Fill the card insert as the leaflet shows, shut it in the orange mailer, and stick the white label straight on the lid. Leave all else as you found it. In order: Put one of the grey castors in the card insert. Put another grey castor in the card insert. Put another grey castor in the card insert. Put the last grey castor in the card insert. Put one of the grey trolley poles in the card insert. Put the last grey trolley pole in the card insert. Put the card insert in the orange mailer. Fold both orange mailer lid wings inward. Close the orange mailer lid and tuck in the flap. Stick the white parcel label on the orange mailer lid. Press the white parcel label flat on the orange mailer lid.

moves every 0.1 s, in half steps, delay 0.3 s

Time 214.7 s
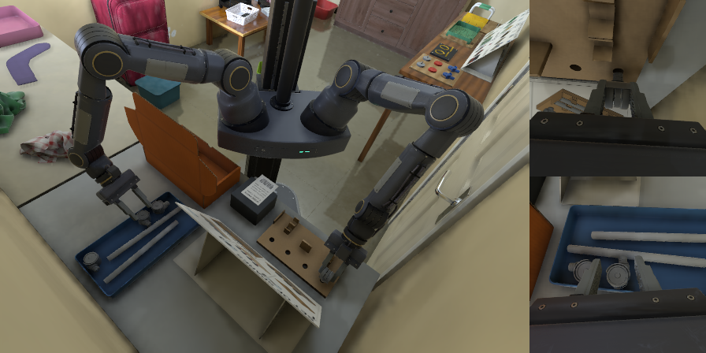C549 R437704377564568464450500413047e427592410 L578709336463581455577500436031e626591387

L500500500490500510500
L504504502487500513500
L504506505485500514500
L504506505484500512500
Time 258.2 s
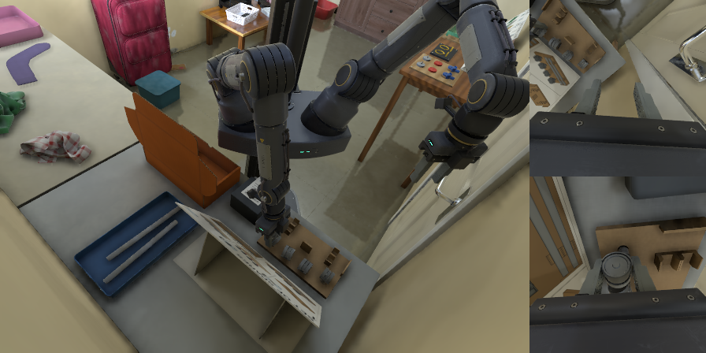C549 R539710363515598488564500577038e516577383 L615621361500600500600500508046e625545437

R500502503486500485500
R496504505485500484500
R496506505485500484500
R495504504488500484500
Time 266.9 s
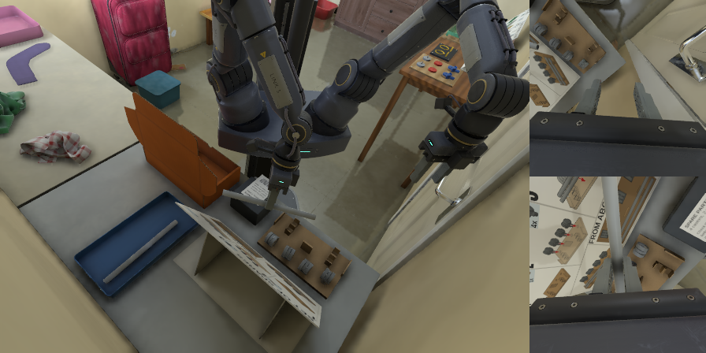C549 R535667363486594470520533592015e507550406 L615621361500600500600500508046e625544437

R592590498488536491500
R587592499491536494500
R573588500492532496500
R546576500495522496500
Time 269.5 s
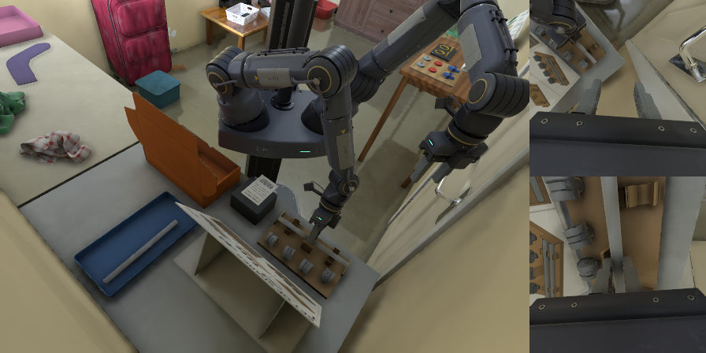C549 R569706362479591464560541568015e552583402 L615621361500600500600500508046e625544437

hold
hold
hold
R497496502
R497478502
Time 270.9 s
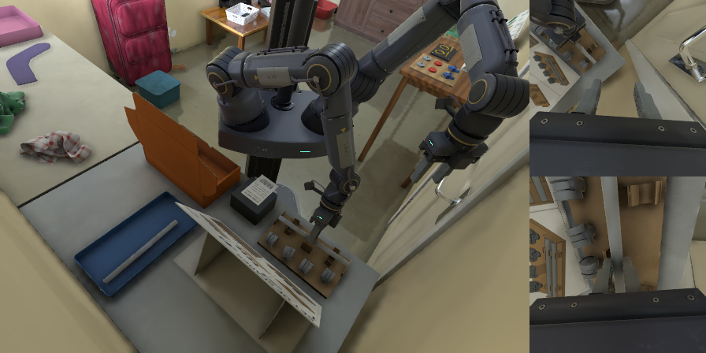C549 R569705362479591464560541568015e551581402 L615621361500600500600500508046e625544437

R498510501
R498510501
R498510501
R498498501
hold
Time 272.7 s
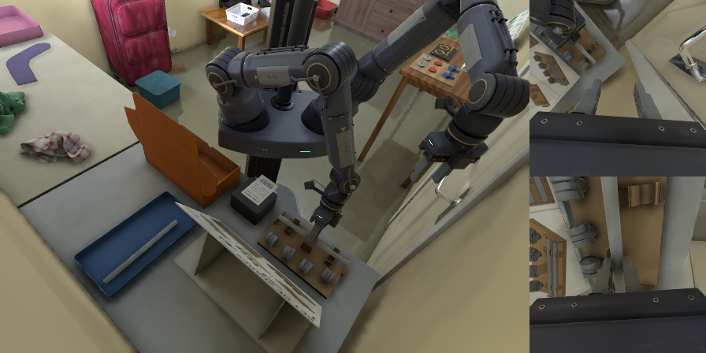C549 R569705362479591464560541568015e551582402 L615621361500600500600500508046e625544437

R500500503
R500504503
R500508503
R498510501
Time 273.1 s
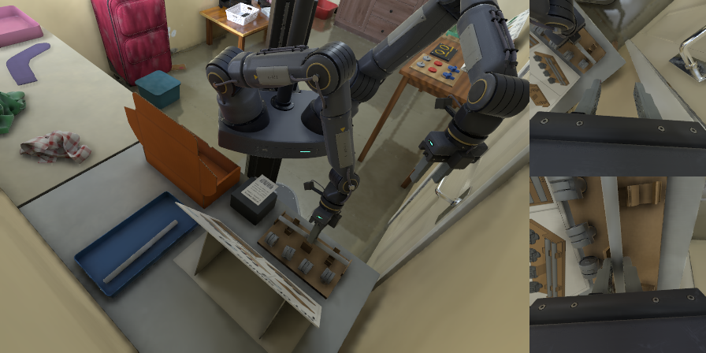C549 R569705362480591465561540569015e551581402 L615621361500600500600500508046e625544437

R498512501
R497512502
R497510502
R498510501
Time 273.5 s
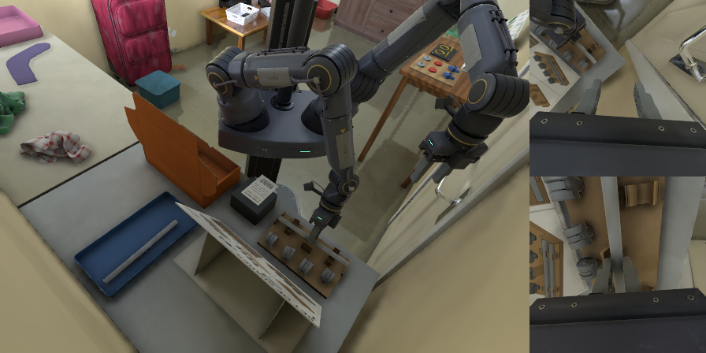C549 R569707362480591465561540569015e552583402 L615621361500600500600500508046e625544437

R498510501
R498510501
R495506504
R494502505
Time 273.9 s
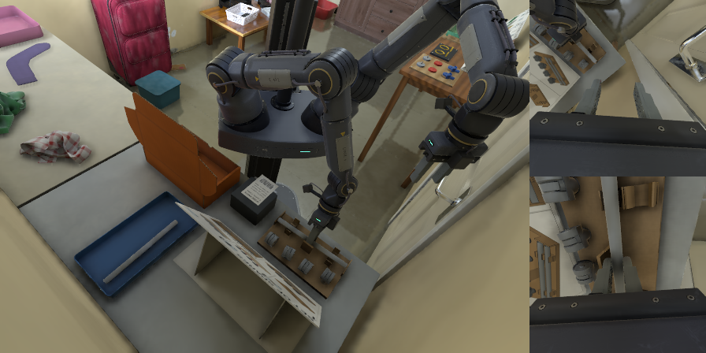C549 R569709363480591465561540569015e553585402 L615621361500600500600500508046e625544437

R495502506501500502500
R496504505504500505500
R497504502505500506500
R498504501504500505500
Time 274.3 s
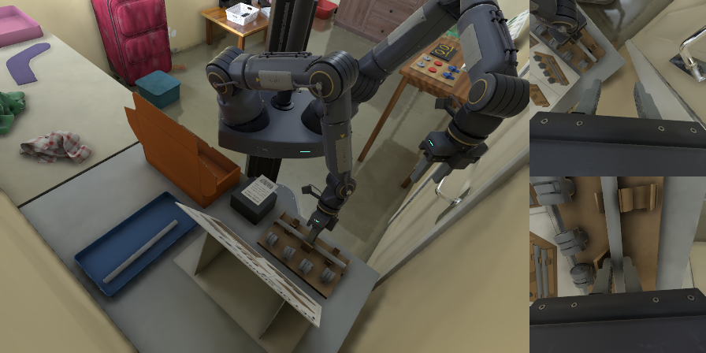C549 R568711363480591465561540569015e553586402 L615621361500600500600500508046e625544437

R500504500504500505500
R500504500504500505510
R498504501502500503506
hold
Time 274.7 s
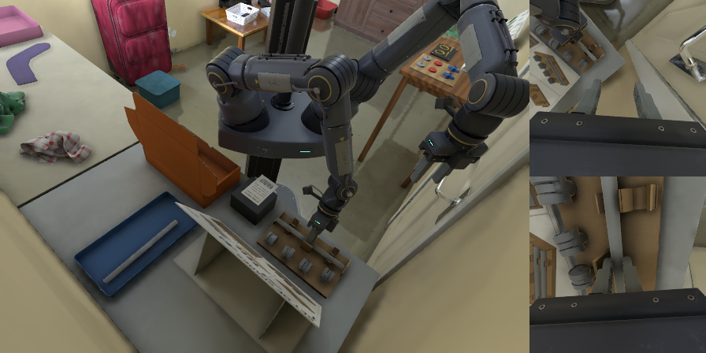C549 R568711363476591467559541570015e553587400 L615621361500600500600500508046e625544437

hold
hold
R498498501
hold
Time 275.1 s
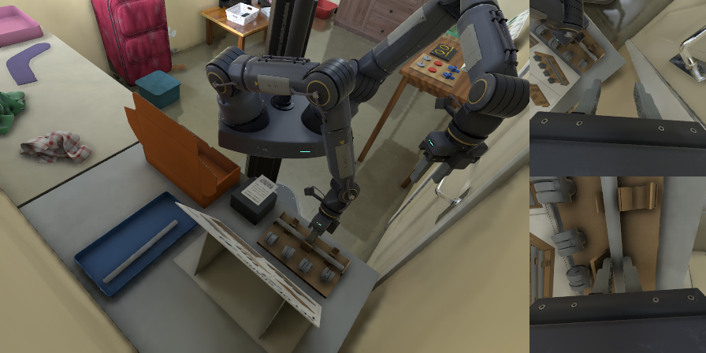C549 R568712363474591469558541570019e553589399 L615621361500600500600500508046e625544437

hold
R505458514500498500500
R507416525503494500507
R479394529507484502500
R437398523512472506500
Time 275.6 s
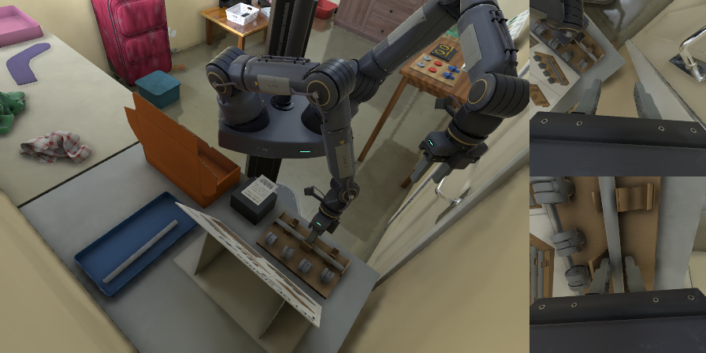C549 R568712363474591469558541571021e552587400 L615621361500600500600500508046e625545437

R408408518516464508500
R397412513518462507500
R390416514518460507500
R388420515516460508500
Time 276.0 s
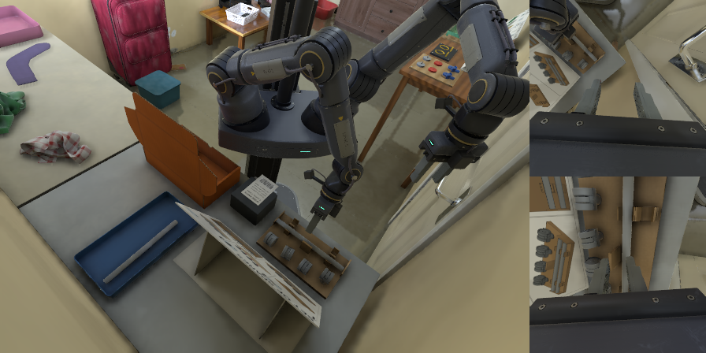C549 R562692368476592470546538580028e538567402 L615621361500600500600500508046e625544437

R385428515516462508500
R384434513515464506500
R377438513515466503500
R375444515515468503500
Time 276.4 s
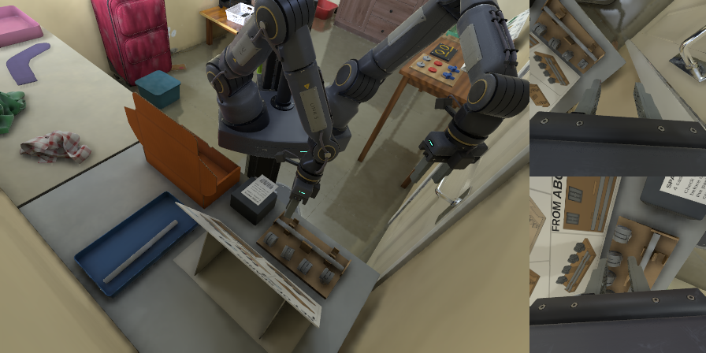C549 R542677370479594474523530592028e517555403 L615621361500600500600500508046e625544437

R374452513512470503500
R374458510511472502500
R372466510511476502500
R368474508510478500500
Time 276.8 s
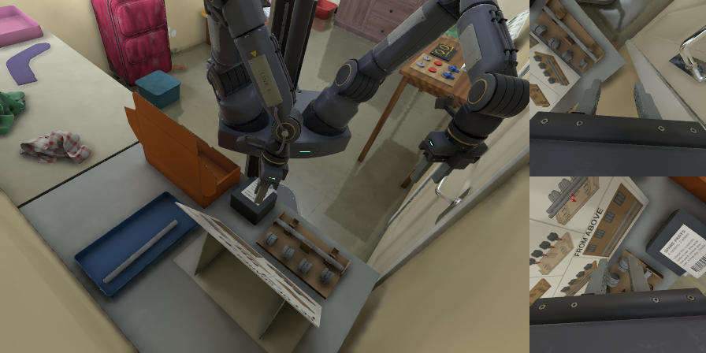C549 R515663372482596480496520598028e484544415 L615621361500600500600500508046e625544437

R368486505509480498500
R367498501506484498500
R370514494505484496500
R376530486504482495500
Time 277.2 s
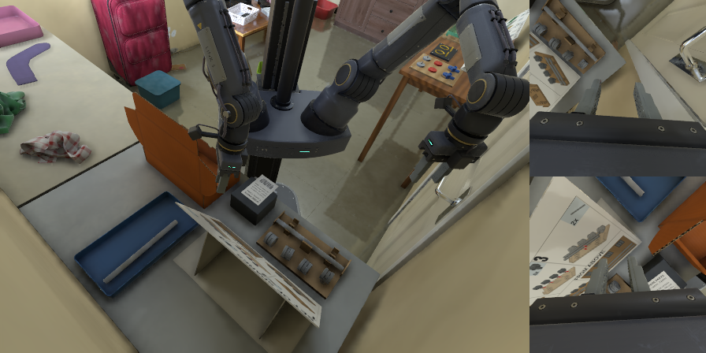C549 R488657372486598484480513597028e468542430 L615621361500600500600500508046e625545436

R389552477506474495500
R403572468506468495500
R420590461509460496500
R432604457509454496500
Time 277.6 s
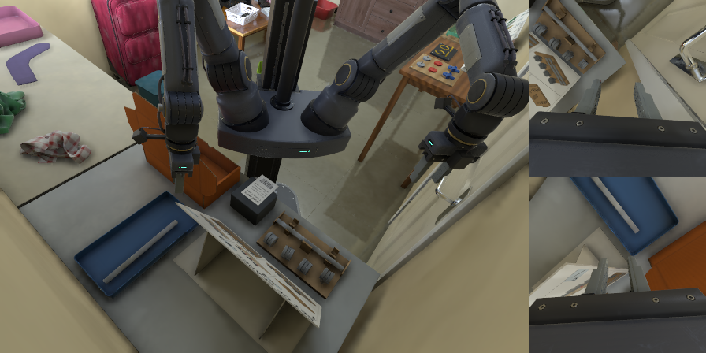C549 R462661369491599487468510594028e462546428 L615621361500600500600500508046e625545436

R450608455512448496500
R464608457513446497500
R475594461512452499500
R484570472507464500500
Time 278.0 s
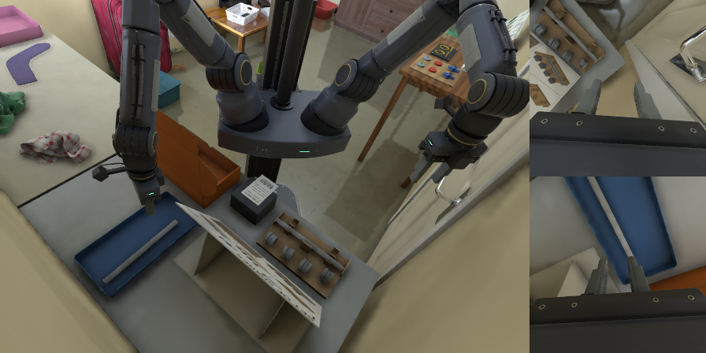C549 R447678362497600491446506584028e453557414 L615621361500600500600500508046e625545436

R493536485503480500500
hold
hold
R501498502500500500500
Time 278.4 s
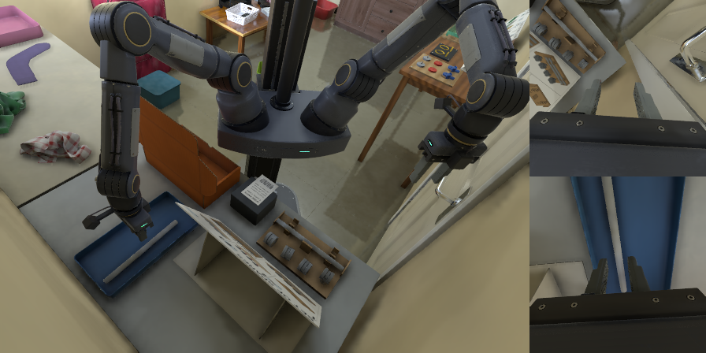C549 R440698353500600500421500561028e443577400 L614621361500600500600500508046e625544437

hold
hold
hold
hold
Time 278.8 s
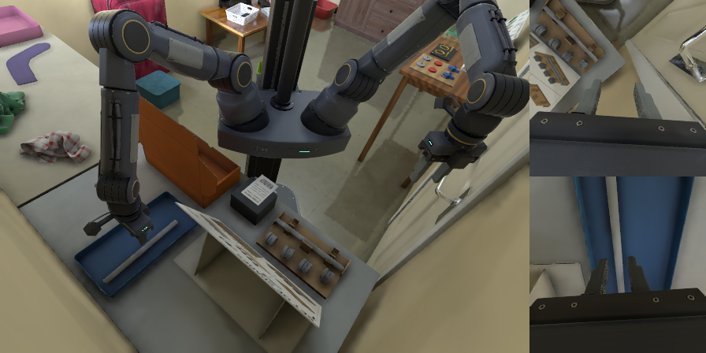C549 R440699353500600500420500560028e443577400 L614621361500600500600500508046e625544437

R504498502
hold
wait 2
R500532500
R500564500
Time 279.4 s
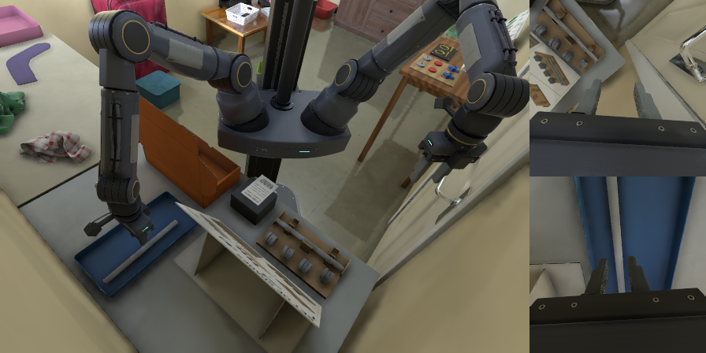C549 R441699353500600500420500560028e443577400 L614621361500600500600500508046e625544437

R500572500
R500556497
R501546502
R501538502
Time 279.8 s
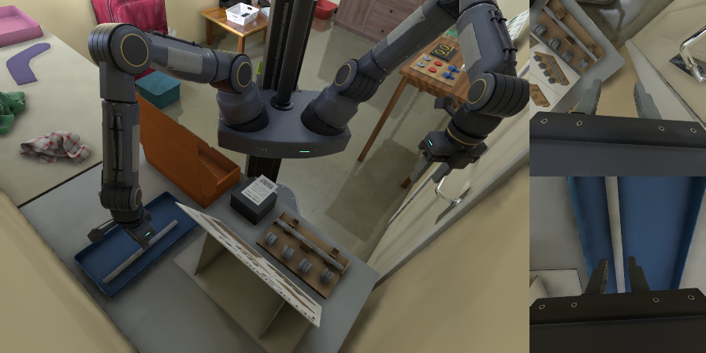C549 R441709353500600500420500560028e442585396 L614621361500600500600500508046e625545437

R500522503
hold
hold
R501498502500500500472
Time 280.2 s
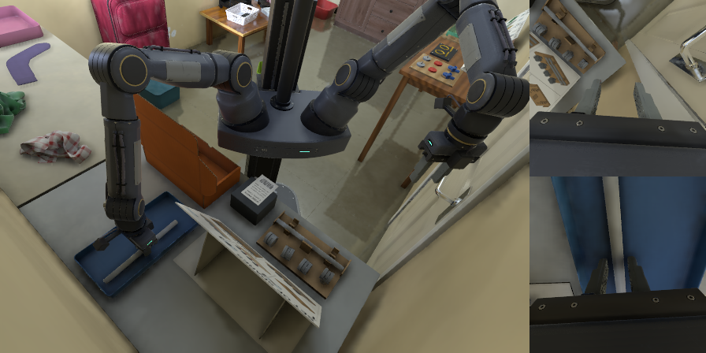C549 R441717352500600500420500560028e442591393 L614621361500600500600500508046e625544437

hold
hold
hold
hold
hold
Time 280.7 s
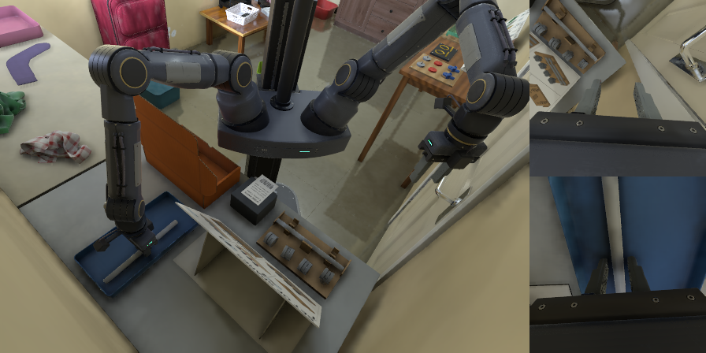C549 R441717352500600500420500560025e442591393 L614621361500600500600500508046e625544437

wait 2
R502454503498504501500
R506406508497508500500
R513374517493522498500
R521370531492536496500
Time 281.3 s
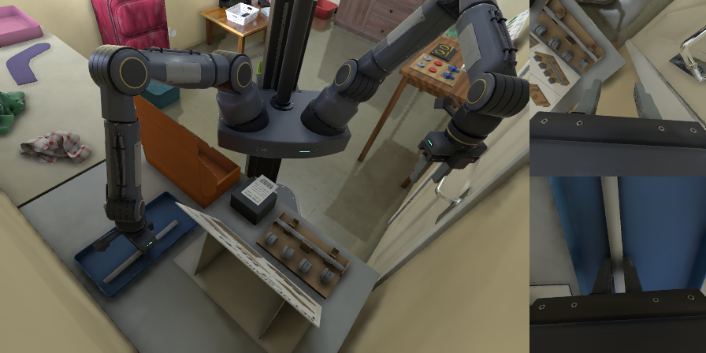C549 R441715353500600500421500561015e442589393 L614621361500600500600500508046e625545437

R529368535490544497500
R535370536492546499500
R545372536492546499500
R554378534490546500500
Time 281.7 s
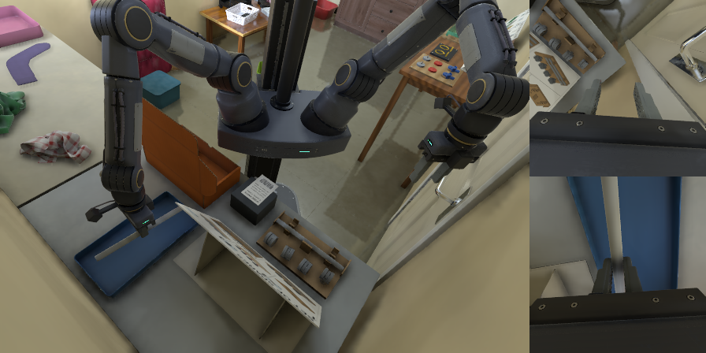C549 R444688358501600494436505577015e446566407 L614621361500600500600500508046e625544437

R571386531490542503500
R589398525491536504500
R607420519492526506500
R619438515493520508500
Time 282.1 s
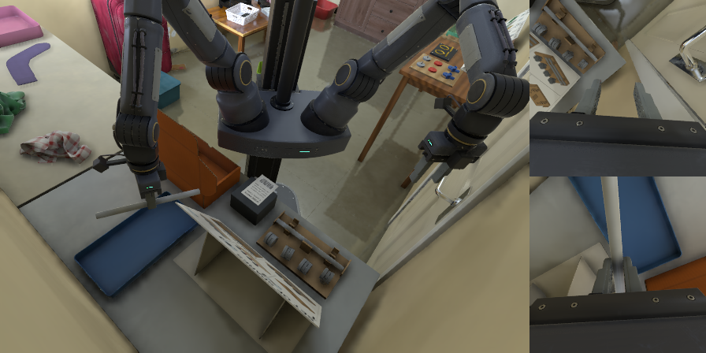C549 R455663364497599486463512592015e458548426 L614621361500600500600500508046e625545436

R628462510494516505500
R633482507492514503500
R639500504492514503500
R637514501493516500500
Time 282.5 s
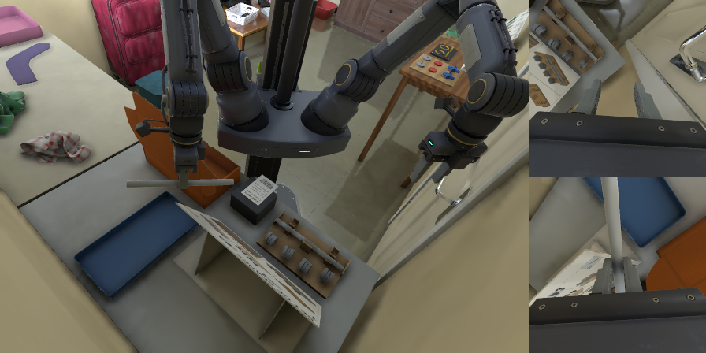C549 R478650368490598482478516596015e465542436 L615621361500600500600500508046e625545436

R634530501492520499500
R631540501490524497500
R628550500489528496500
R626558500487532493500
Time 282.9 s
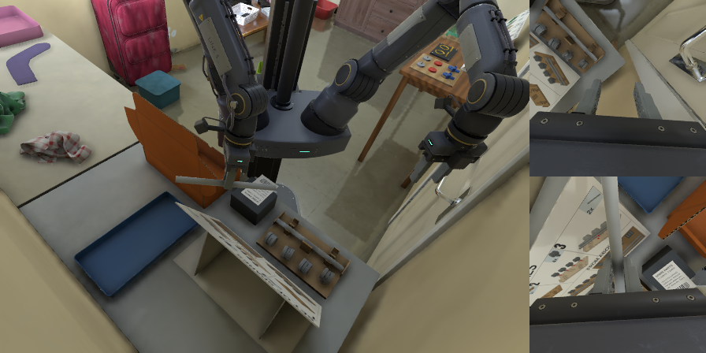C549 R507652369486597478489521597015e474543423 L615621361500600500600500508046e625545436

R619566497487534493500
R618574496487536493500
R612580495486536491500
R609584497484538489500
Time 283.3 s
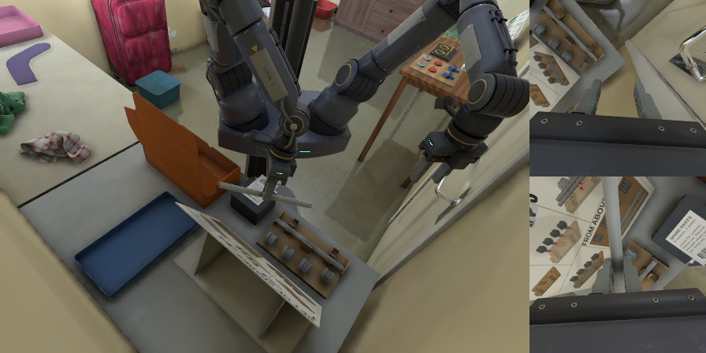C549 R533664369484595473510529595015e497548407 L615621361500600500600500508046e625544437

R603588497484540489500
R599590495484540489500
R595592493484540489500
R584590494484538489500
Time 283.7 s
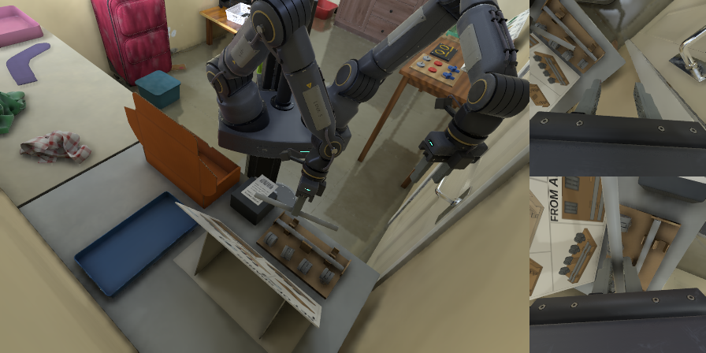C549 R555682369482593468536536586015e526561400 L615621361500600500600500508046e625544437

R556578498488526491500
R527562499495512494500
R507534500499504496500
hold
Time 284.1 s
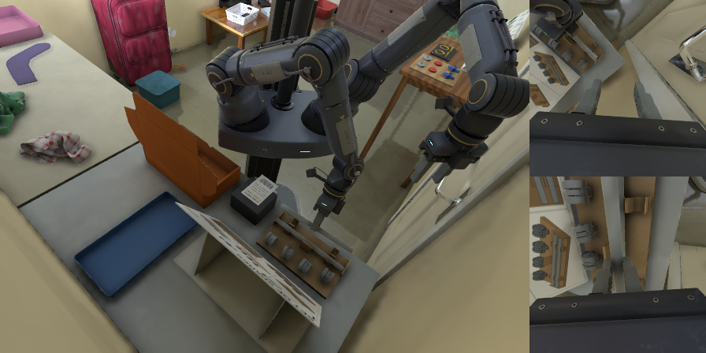C549 R572700368479591464558541570015e548578402 L615621361500600500600500508046e625544437

hold
hold
hold
hold
R496498501
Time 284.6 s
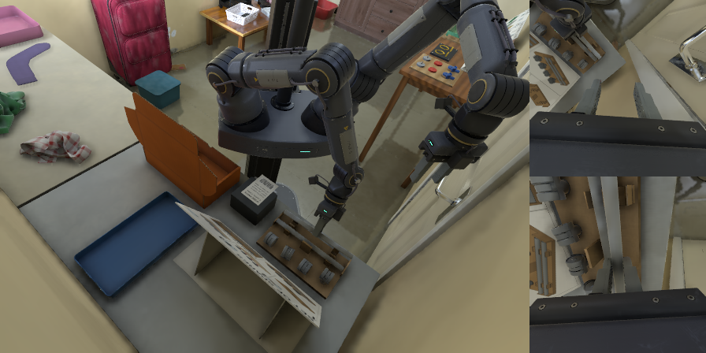C549 R573705368480591464560540569015e550582401 L615621361500600500600500508046e625544437

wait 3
R497502500
R497506500
R498510501
R498512501
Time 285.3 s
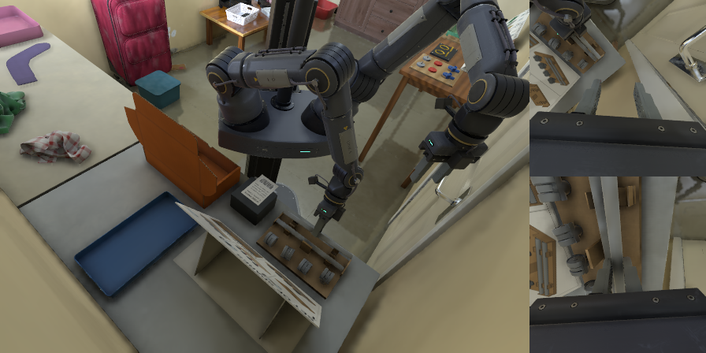C549 R573705368480591464560540569015e550582401 L615621361500600500600500508046e625544437

R498512501
R498510501
R500510503
R500510503
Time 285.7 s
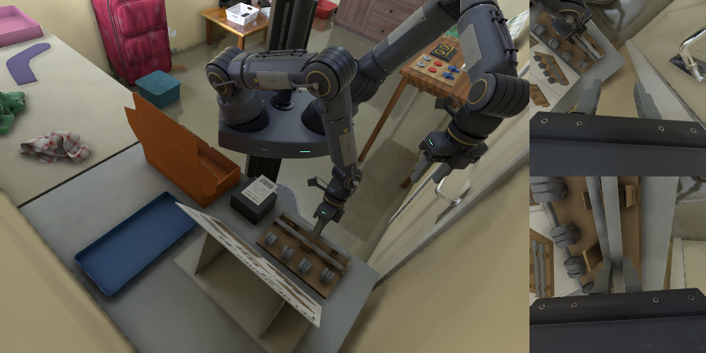C549 R573707368480591464560540569015e551584401 L615621361500600500600500508046e625544437

R498510501
R497510502
R495506504
R494502505
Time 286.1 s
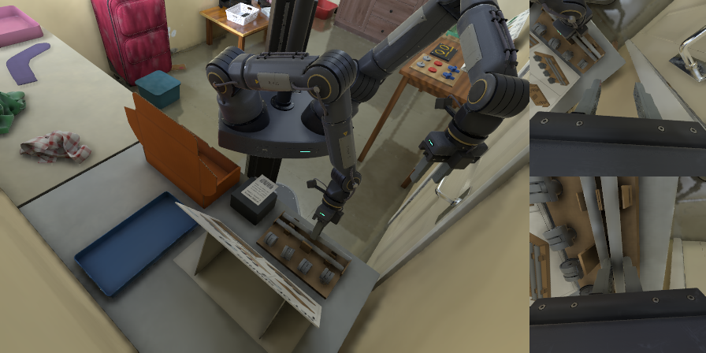C549 R573710368480591464560540569015e552586401 L615621361500600500600500508046e625544437

R495502504502500503500
R497504502504500505500
R498504501505500506500
R500504503504500505500
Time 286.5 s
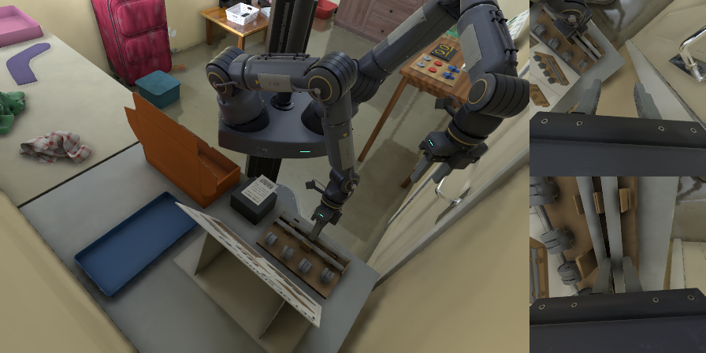C549 R572711368479591465560540569015e553587401 L615621361500600500600500508046e625544437

R498504501504500505500
R498504501504500505510
R498502501502500503506
hold
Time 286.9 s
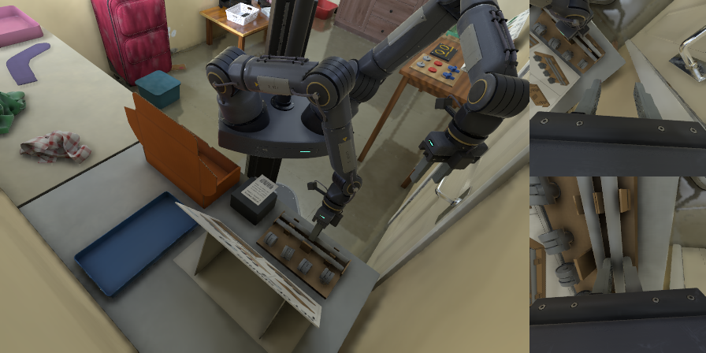C549 R573712368476591468558541571015e552589399 L615621361500600500600500508046e625544437

hold
hold
hold
hold
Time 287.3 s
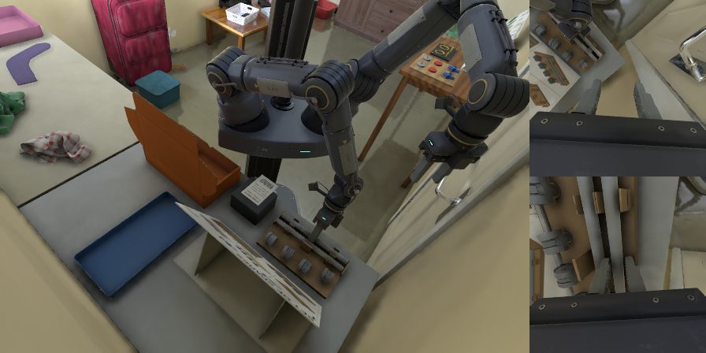C549 R573713368474591469557541571021e552590398 L615621361500600500600500508046e625544437

hold
R507464512
R513430520500500497500
R504408505512500489500
R481418482524500479500
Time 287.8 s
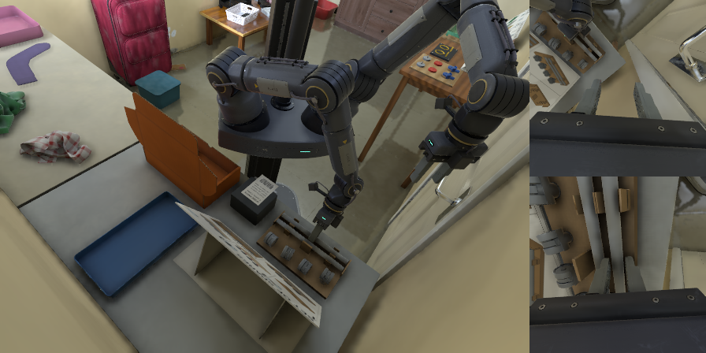C549 R573712368474591469557541571021e552588398 L615621361500600500600500508046e625545437

R459448456534502472500
R452482446537502469500
R459512453532500473500
R471524469523500480500
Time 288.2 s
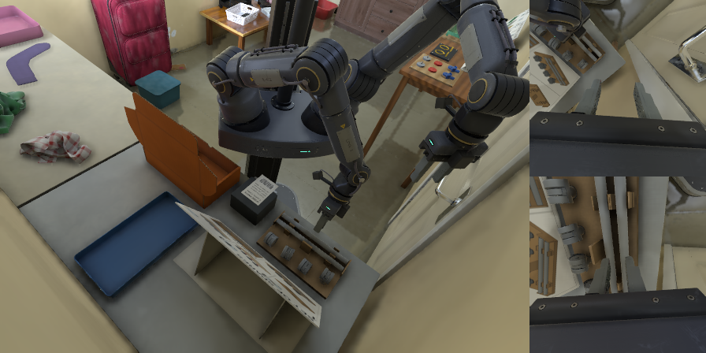C549 R572696368483596479561527575021e533576391 L615621361500600500600500508046e625544436

R485518487512500489500
R495506496
hold
hold
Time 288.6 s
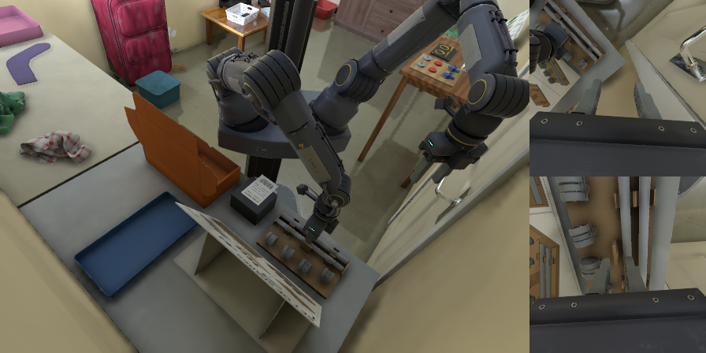C549 R565698359499600499563501577021e515582379 L615621361500600500600500508046e625544437

hold
hold
R498520501
R498540501
R498550501
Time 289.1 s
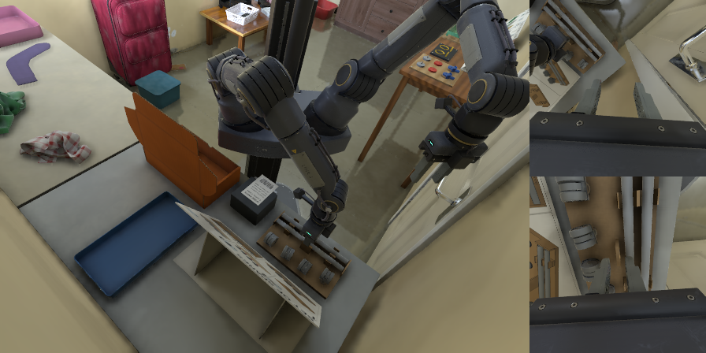C549 R565698359500600500563500577021e515582379 L615621361500600500600500508046e625544437

R500542500
R498524501
R498508501
hold
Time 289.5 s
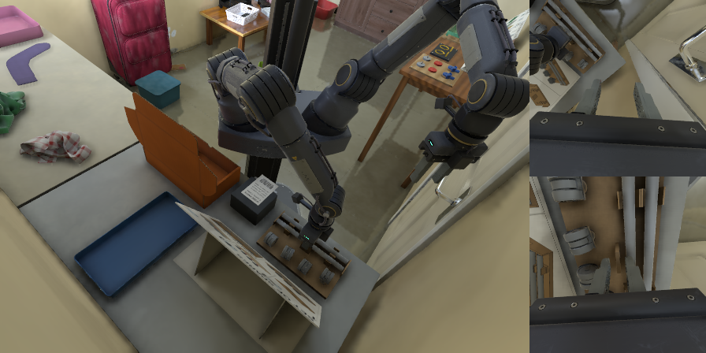C549 R565706358500600500563500577021e518588377 L615621361500600500600500508046e625544437

R498500501500500500479
hold
hold
hold
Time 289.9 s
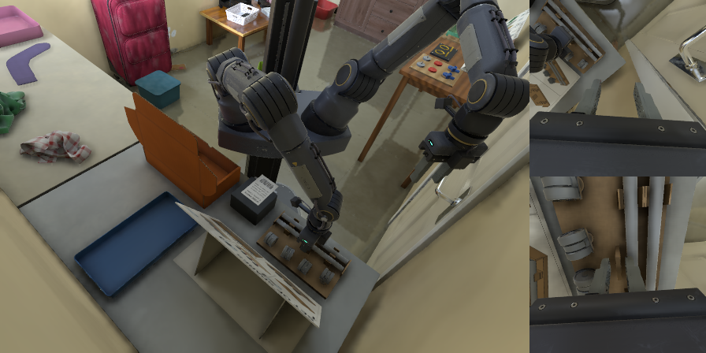C549 R565709358500600500563500577021e518589377 L615621361500600500600500508046e625544437

hold
hold
hold
hold
